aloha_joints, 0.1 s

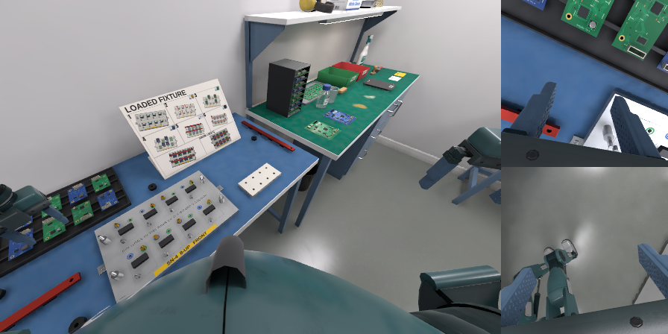R joints 101 103 -79 124 -80 109 -135, 266 -446 269, 0 0 -100, -39 -92 0, 110. L joints 96 91 -109 100 -92 77 -121, 355 514 101, 0 0 -100, 76 -65 0, 60. Torso joints 456. Base. Camera 110 -8 536, 70 -7 -72, -10 -99 0
[1.673, 1.589, -1.901, 1.741, -1.613, 1.350, -2.118, 0.54, 1.760, 1.802, -1.380, 2.170, -1.391, 1.908, -2.351, 1.00, 0.456, 0.000, 0.000, 0.000]

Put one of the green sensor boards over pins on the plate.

[1.673, 1.589, -1.901, 1.741, -1.613, 1.349, -2.118, 0.54, 1.759, 1.801, -1.380, 2.169, -1.392, 1.908, -2.351, 1.00, 0.456, -0.013, 0.034, -0.043]
